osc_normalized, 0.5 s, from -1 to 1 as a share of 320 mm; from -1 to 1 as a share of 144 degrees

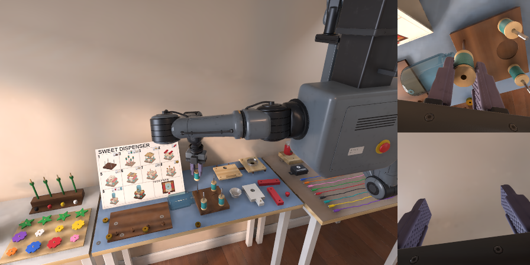R 513 -245 472, 95 6 30, 10 87 -49, 94. L 368 427 156, 0 0 -100, -47 -88 0, 27. Base. Camera -555 608 845, 88 -19 -44, -22 -98 -2

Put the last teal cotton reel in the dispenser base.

[0.000, 0.000, 0.000, 0.000, 0.000, 0.000, -1.00, 0.002, -0.001, -0.189, 0.002, -0.001, -0.003, 0.62, 0.000, 0.000, 0.000]
